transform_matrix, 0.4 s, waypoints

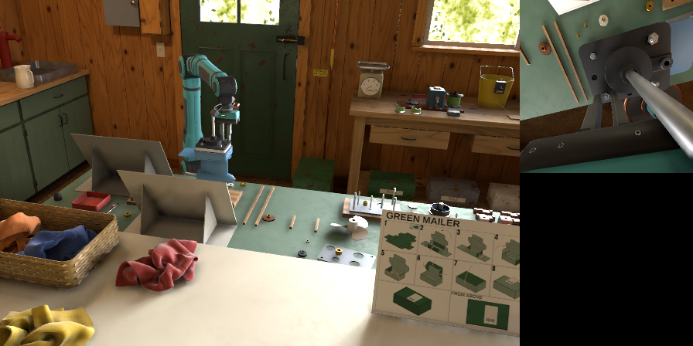R 532 334 283, 0 0 -100, -4 -100 0, 17. Base. Camera 2325 879 967, -89 -19 -41, -22 97 2
matrix: 0.999 -0.037 0.002 0.532 -0.037 -0.999 0.004 0.334 0.001 -0.004 -1.000 0.283; gripper: 0.017
base: 0.000 0.000 0.000

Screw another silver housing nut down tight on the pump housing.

matrix: 0.954 -0.298 0.002 0.533 -0.298 -0.954 0.000 0.335 0.002 -0.001 -1.000 0.283; gripper: 0.008
